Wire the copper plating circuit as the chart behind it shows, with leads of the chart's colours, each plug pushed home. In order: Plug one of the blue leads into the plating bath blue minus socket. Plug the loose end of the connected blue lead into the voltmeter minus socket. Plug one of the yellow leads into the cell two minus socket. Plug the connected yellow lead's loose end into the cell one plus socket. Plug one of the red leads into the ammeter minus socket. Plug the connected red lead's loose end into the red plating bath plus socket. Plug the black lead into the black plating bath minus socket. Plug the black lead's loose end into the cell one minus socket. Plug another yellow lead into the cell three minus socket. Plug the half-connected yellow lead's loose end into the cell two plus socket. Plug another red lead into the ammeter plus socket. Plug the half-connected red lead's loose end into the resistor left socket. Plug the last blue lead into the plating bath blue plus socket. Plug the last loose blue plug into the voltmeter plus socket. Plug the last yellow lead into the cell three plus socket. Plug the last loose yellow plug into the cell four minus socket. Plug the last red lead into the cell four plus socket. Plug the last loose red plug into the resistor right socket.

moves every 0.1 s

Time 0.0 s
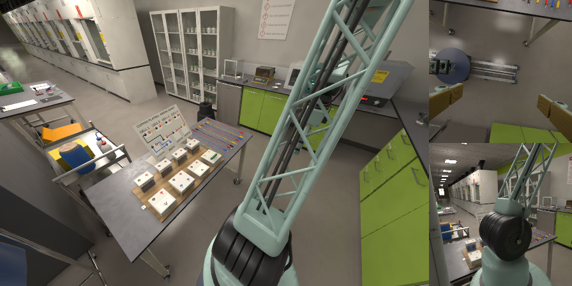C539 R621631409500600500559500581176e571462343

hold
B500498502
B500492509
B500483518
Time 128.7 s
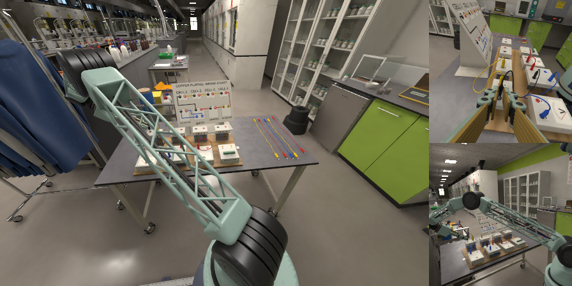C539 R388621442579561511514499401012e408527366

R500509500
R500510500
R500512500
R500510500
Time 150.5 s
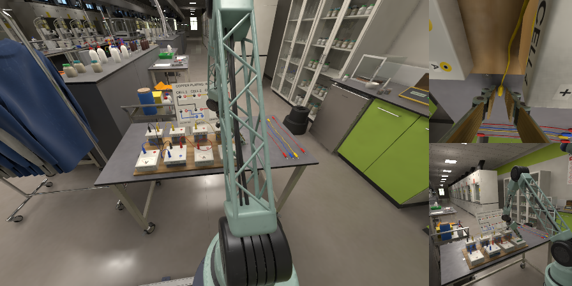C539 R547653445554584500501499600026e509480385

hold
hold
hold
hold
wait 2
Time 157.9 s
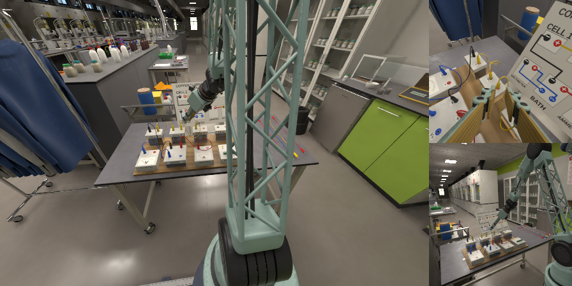C539 R459607441450578537559500581026e513451337

R517485497495504492500
R518486498495505492500
R523490497494505491500
R530495496493505491500
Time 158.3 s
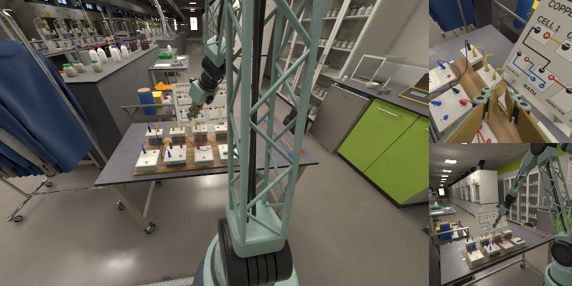C539 R466602440460585534563499577026e514448328

R534497496492505491500
R537498495491506490500
R544500495490507489500
R551500494489508487500
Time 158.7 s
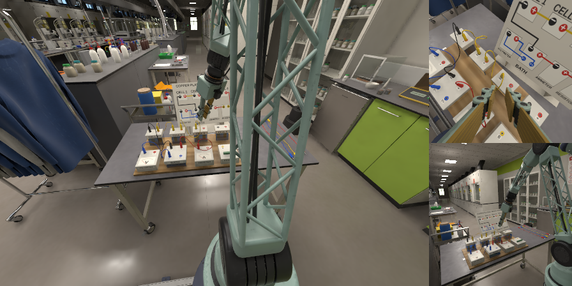C539 R485601438475594525570500571026e516447326

R559500493487508486500
R563501492485509485500
R566501492484510485500
R565500492483510485500
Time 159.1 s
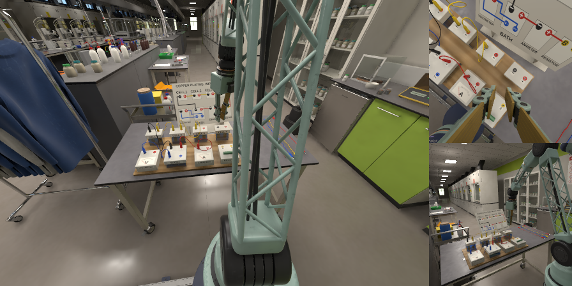C539 R511600435494600507579500562026e519448330

R566500492482510486500
R566502492482510486500
R565505491482509486500
R563509491481509487500
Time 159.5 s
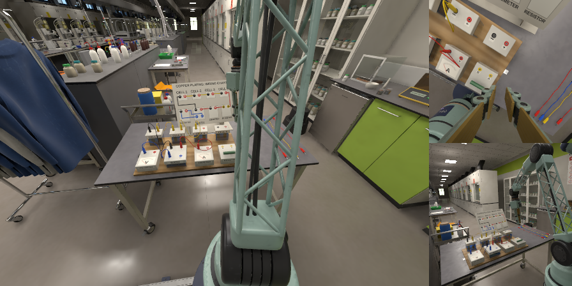C539 R538601431509598483586501550026e525454344

R562516492481509488500
R561521491481509488500
R559524491480509489500
R559527492480509490500
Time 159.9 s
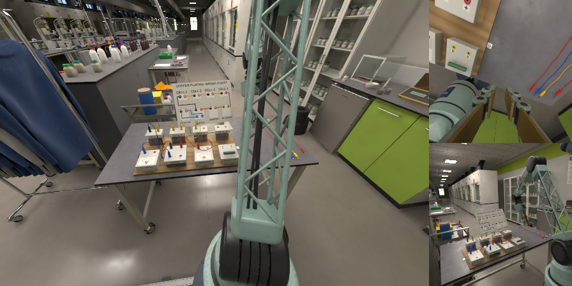C539 R564609428517588456593501537026e534466366

R558528492480509491500
R556527491480508491500
R555526492481508492500
R554526492481507493500
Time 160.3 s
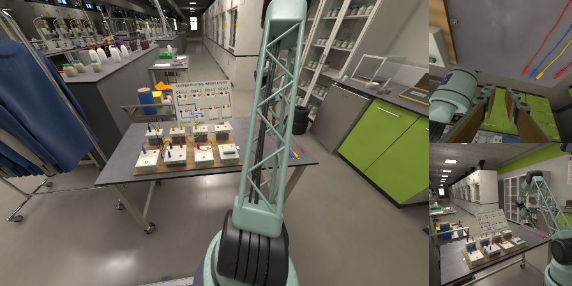C539 R588620425516571432597501524026e549486388

R553526492482507494500
R550528493482507495500
R543529493484506496500
R533533495488504497500
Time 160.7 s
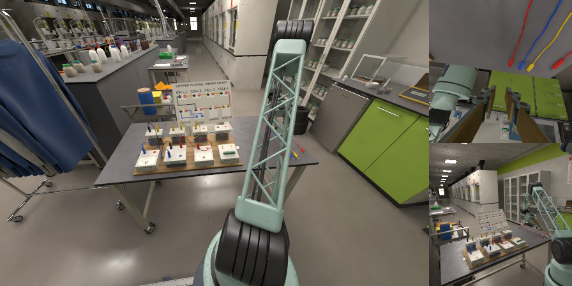C539 R607631422510553416599501512026e566510405

R520532496492501498500
R510531498
R502526500498499499500
R500518500
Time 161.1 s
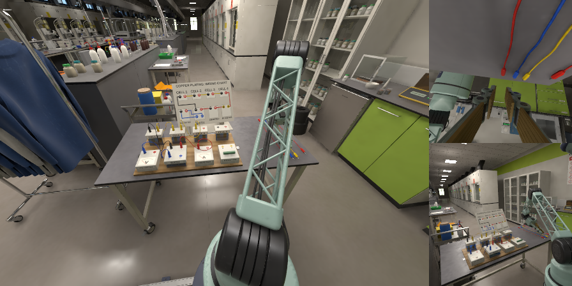C539 R611643421510547412599500511026e572524412

R500510500
R500503499
hold
R499500500
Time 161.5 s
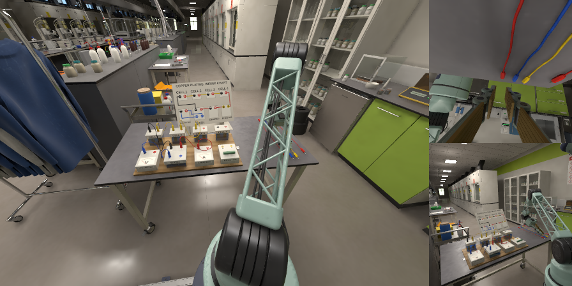C539 R611645421510548413599500512026e572526413

hold
hold
R501503500501499500500
R501507499
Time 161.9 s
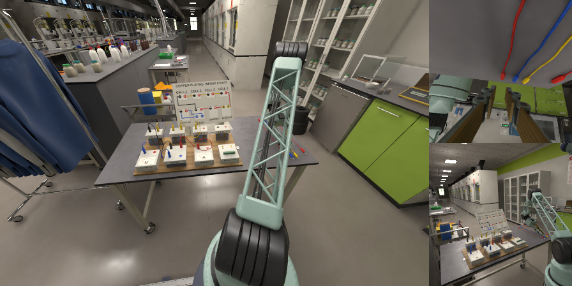C539 R611645421511548413599500513026e572525413

R500513499502499500500
R501517499
R501516499
R501515499501499501500
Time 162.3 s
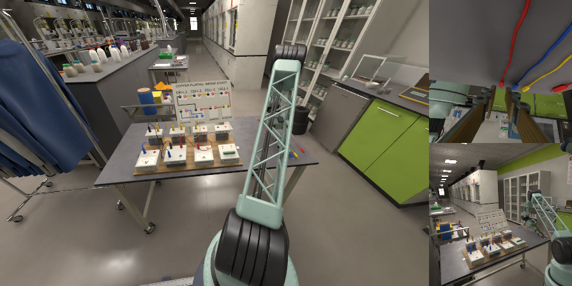C539 R612652421512549414599500513026e572528414

R500510500
R500506500501500500500
hold
hold
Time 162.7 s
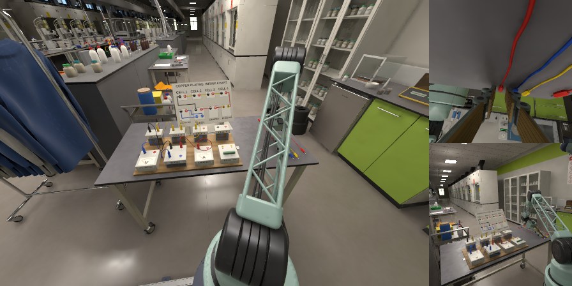C539 R612654421512550414599500514026e572529414

R499500500501500500474
R500500500
hold
hold
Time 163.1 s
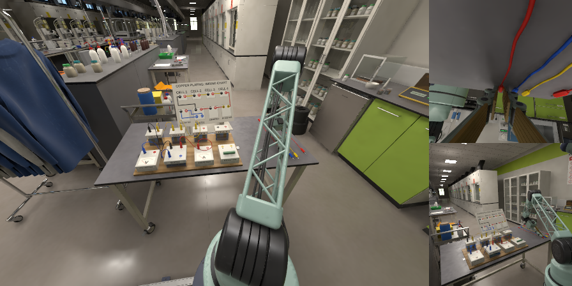C539 R612654421512551415599500514013e572529414

hold
hold
R500495500
R499489500
R495480499501499500500
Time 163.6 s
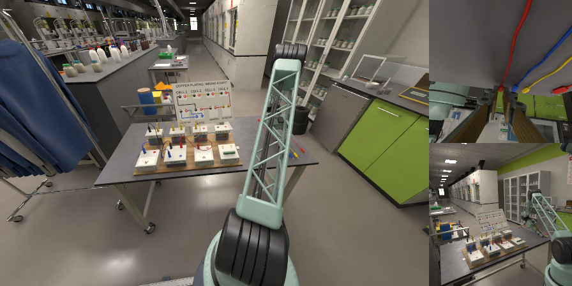C539 R611651421512551415599500514012e572527413

R490474498503497501500
R481470495507494501500
R473470493510492502500
R466473491512491503500
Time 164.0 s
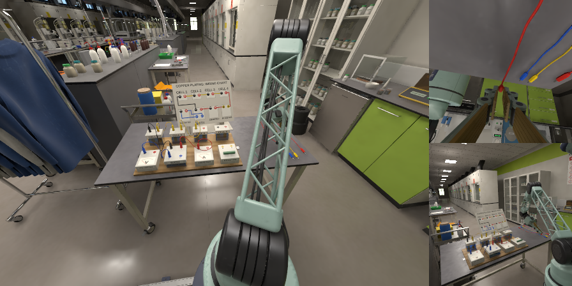C539 R602639418520560422597499524012e563509405

R462477491512491504500
R460479491513491505500
R459479491513490506500
R457478490513490508500
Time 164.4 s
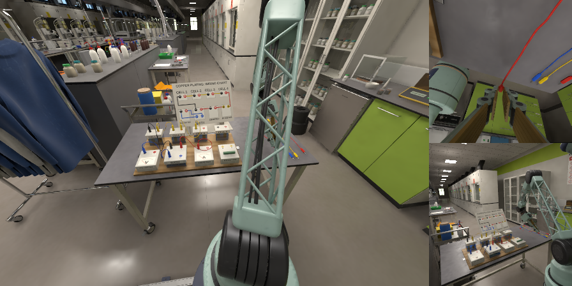C539 R585630414527574438592499540012e547486388

R456478489512490509500
R454477488511489510500
R452476489511489511500
R449474488511488512500
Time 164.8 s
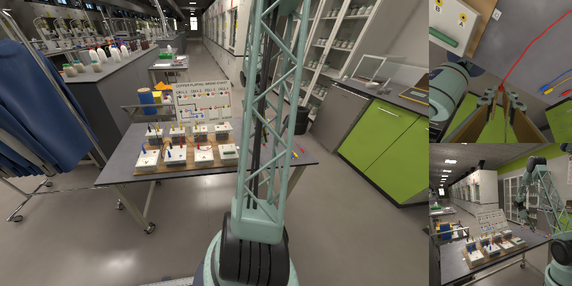C539 R566620409527586457583502556012e534466366

R446473487510488514500
R443472485509487516500
R443472486508487518500
R443471486508488519500
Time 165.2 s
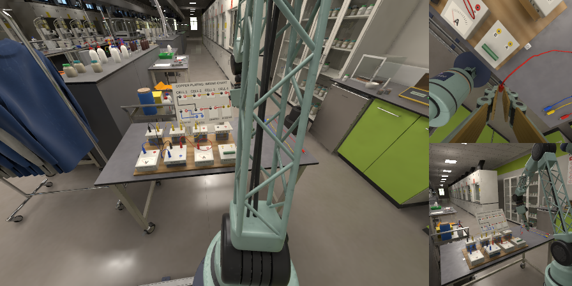C539 R542609402516595475568508573012e525452339

R443473487509488520500
R444480492510488521500
R447489499510488522500
R451504510509488523500
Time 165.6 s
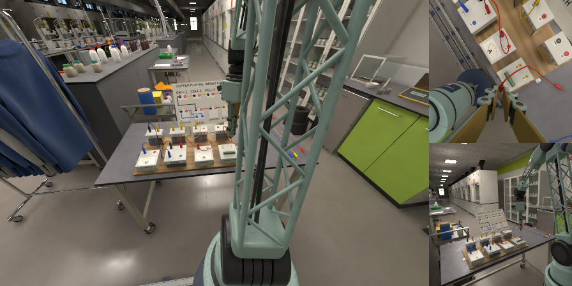C539 R519602400494599490550512586012e522445317

R455517519509488524500
R461526525509489522500
R467528527511490520500
R471529526512491518500
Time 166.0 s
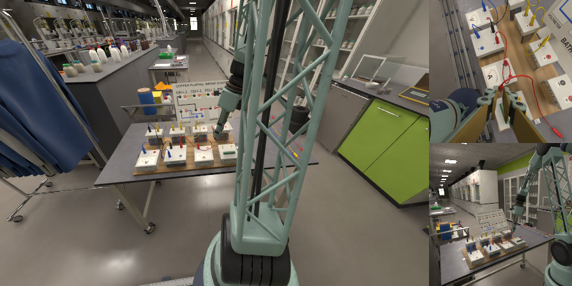C539 R504611408471596497533513593012e524447327

R476529522513493515500
R480529520513494513500
R486528515511495510500
R491527511508497506500
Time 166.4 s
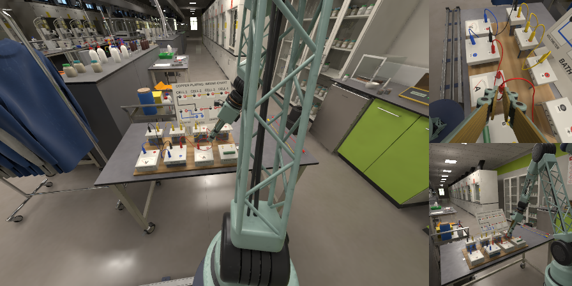C539 R494625416453588508521502598012e528453341

R496520506505499503500
R499514503
R500507501
hold
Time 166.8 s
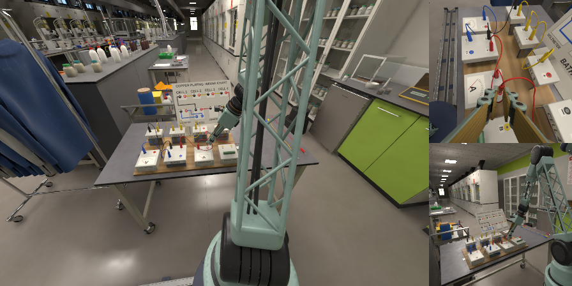C539 R494630417451587510520500598012e529455347

hold
R500502500
R500505500500500501500
R501507501
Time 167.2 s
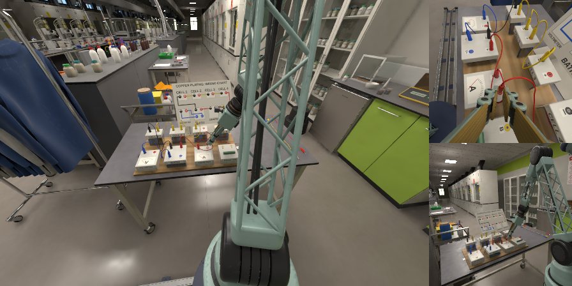C539 R494631417451587510520500598012e529456348

R501508500500500501500
R500509500
R500509500
R500508500
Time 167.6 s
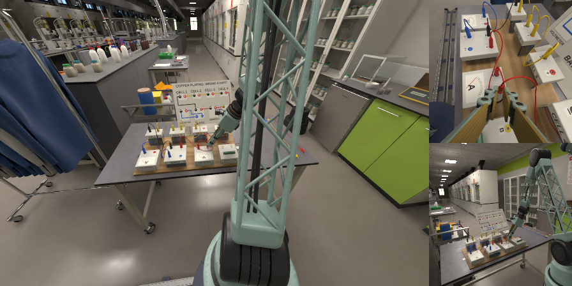C539 R494635417450586510520500598012e530458352

R500509500
R500510500
R500510500
R500510500
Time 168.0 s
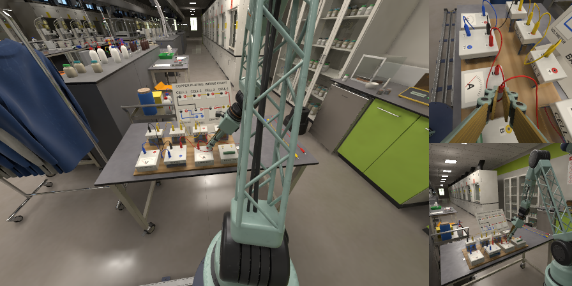C539 R494637417449586511520500598012e531459355

R499510500
R500507500
hold
hold
R500504500
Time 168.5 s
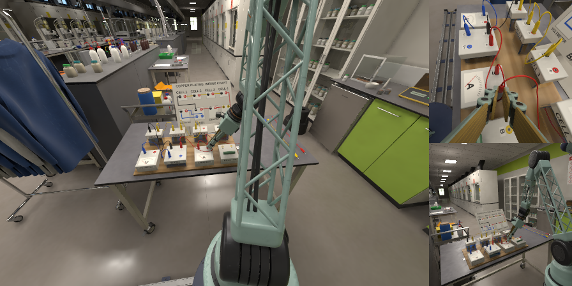C539 R494638417449585511520500598012e531460356

R500501500499500498513
hold
R500501500500500499500
hold
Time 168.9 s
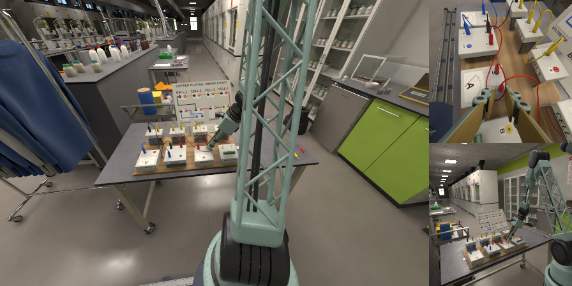C539 R494638417450586510520500598026e530460356

R500499500
R501498500
R502496500
R504493499500500499500
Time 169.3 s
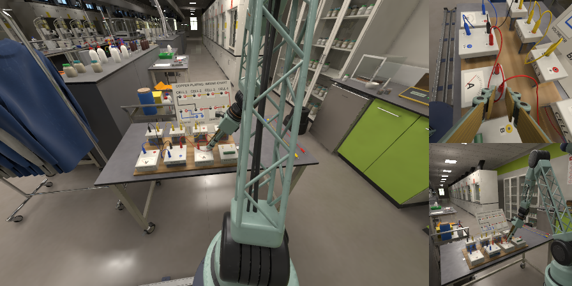C539 R494637417450586510520500598026e530459355

R505488499500499498500
R507480498499498497500
R509472498499496495500
R509464498498493491500
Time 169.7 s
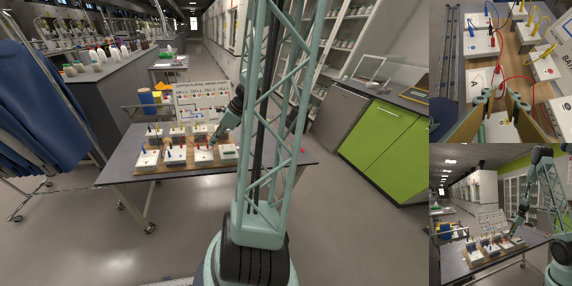C539 R497629416454588509517499598026e529455346

R509459499498491488500
R510457501498489485500
R512457503498488482500
R517463508499487481500
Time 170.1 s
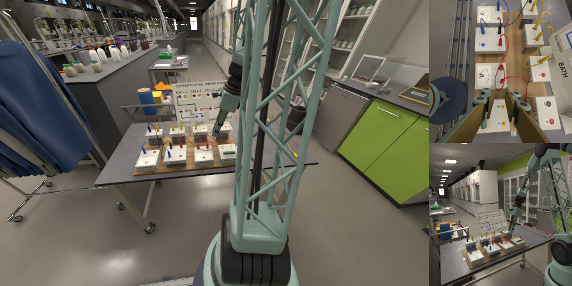C539 R502611416472596501503499600026e523448330

R525470514500486480500
R534480520501486480500
R539489525502487479500
R544495528503487479500
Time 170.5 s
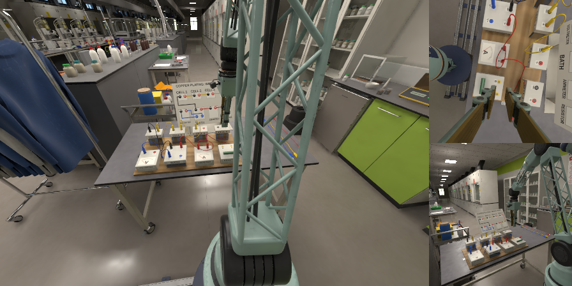C539 R515601424500600501483499598026e520448328

R545498529504487480500
R539499525504489483500
R529499518504491486500
R515500510503495491500
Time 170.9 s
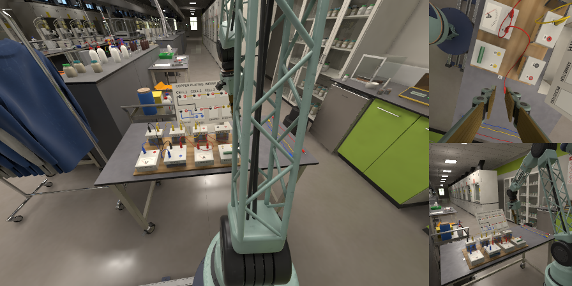C539 R531600434521598507467501594026e519449333

R505500504
R500501501
hold
hold
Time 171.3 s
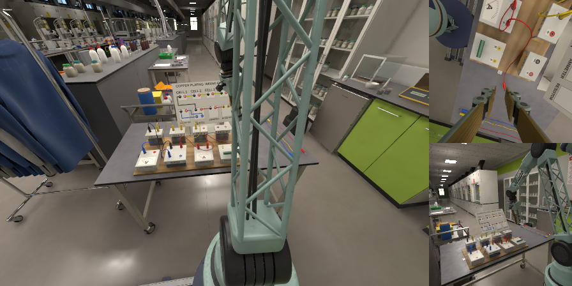C539 R532600436524597508466500594026e518449333

hold
R506500503501499498500
R513501508502498496500
R520507514503496494500
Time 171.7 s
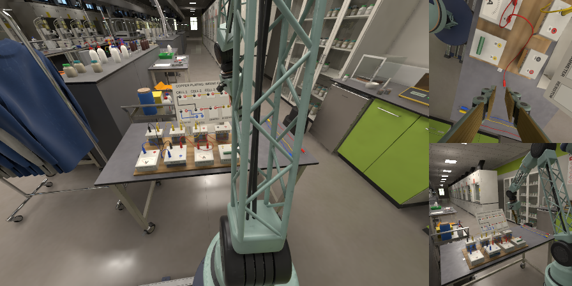C539 R535600437527596510464500593026e518450333

R524515517504494491500
R525526517505493488500
R522535515506493487500
R516540512506494488500
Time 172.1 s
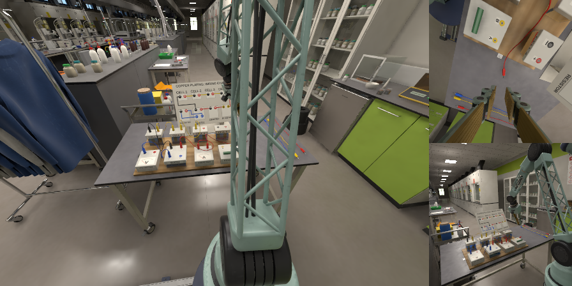C539 R545611444539590518456501590026e518453343

R511540509506494489500
R508540507506494491500
R506543505506495493500
R504544504505496494500
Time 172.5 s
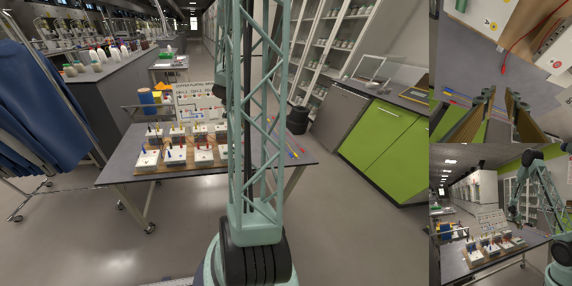C539 R549628447548583528450500586026e515460357

R502540503503497496500
R501532501
R500521499
R499513499
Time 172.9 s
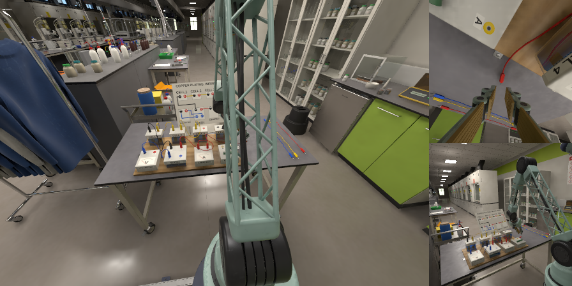C539 R550642448551580531448500585026e513468369

R500506499
hold
hold
hold
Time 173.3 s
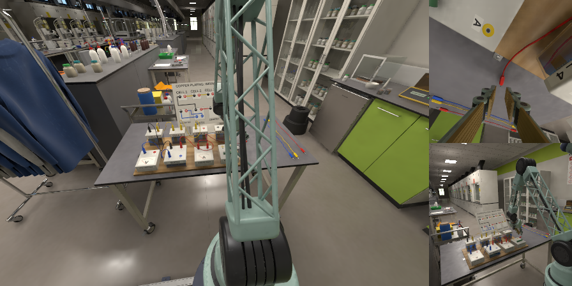C539 R550643448550581531448500585026e513469370

R500503501
R500507501
R500513501
R500517500499501500500
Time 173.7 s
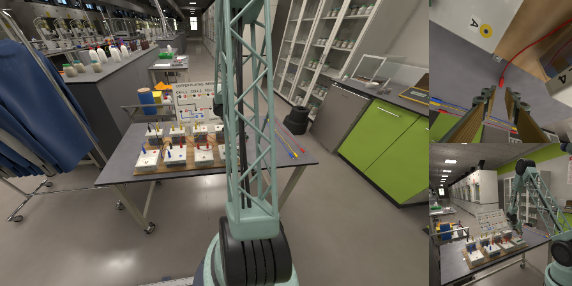C539 R550646448550581531448500585026e513471373

R500517500
R499514500
R499509499
R500506500
